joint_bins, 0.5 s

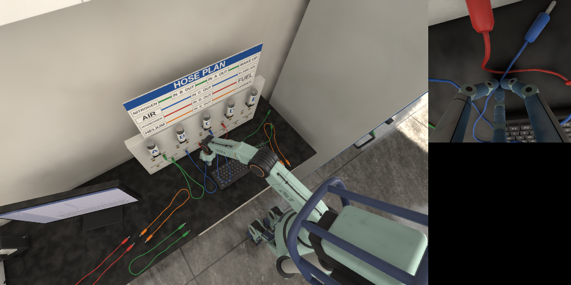R joints -19 56 64 -1 50 150, 596 219 16, 3 4 -100, -65 -75 -5, 6, tips 0 -11 147, 9 6 147, -10 6 148. Torso joints 268. Base. Camera 164 454 1216, 39 -26 -89, -53 -85 1

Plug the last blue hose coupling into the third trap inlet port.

127 124 133 128 127 130 0 128 133 126 122 125 125 134 125 125 128 128 128 128
